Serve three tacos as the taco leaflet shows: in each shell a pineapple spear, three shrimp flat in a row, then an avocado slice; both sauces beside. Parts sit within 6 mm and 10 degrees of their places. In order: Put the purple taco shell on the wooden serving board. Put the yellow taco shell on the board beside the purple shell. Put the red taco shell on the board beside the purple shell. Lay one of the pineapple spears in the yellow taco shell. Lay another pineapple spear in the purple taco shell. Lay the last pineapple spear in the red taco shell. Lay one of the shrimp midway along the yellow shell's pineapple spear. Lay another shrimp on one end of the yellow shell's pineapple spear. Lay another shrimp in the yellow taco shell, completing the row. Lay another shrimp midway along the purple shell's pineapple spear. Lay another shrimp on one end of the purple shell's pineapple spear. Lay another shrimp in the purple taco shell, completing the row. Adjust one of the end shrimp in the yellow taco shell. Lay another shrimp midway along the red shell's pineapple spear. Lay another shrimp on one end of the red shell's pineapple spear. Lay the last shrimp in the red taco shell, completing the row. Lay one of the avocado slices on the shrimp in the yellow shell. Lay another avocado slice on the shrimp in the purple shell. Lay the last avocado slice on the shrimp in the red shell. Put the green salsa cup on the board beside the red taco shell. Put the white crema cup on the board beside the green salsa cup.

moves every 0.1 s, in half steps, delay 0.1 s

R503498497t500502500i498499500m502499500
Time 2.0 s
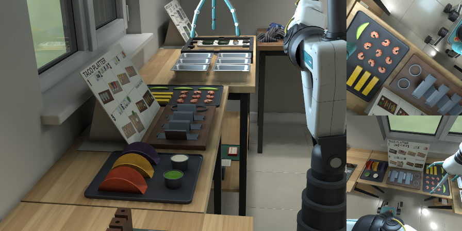C522 R533588668500600500495500400175t500404700i583548700m417548700e621529673

Rt500505500i495497501m505497501
Rt500523506i483491505m517491505
Rt500524506i483490505m517490505
Rt500524504i485492503m515492503
Rt500524502i491495500m509495500
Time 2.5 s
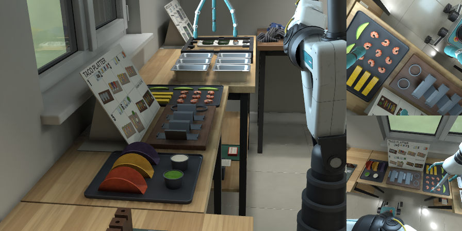C522 R533588668500600500495500400138t500428705i566538704m434538704e621529673

Rt500524501i493496499m507496499
Rt500524500i493496499m507496499
Rt500524498i492495499m507495499
Rt500524497i492495499m508495499
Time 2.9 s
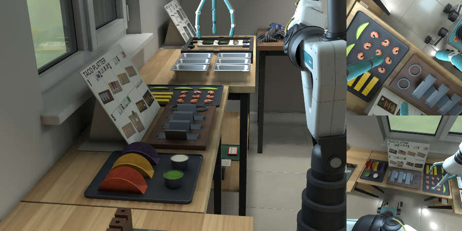C522 R533588668500600500495500400101t500459706i556533703m444533703e621529673

Rt500523496i493495499m508495499
Rt500523494i493496498m507496498
Rt500522493i494496498m507496498
Rt500522492i494497498m506497498
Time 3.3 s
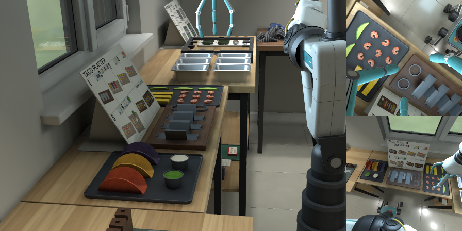C522 R533588668500600500495500400065t500490700i546526702m454526702e621529673

Rt500521490i496498498m504498498
Rt500520490
Rt500520489
R503496497t500519487
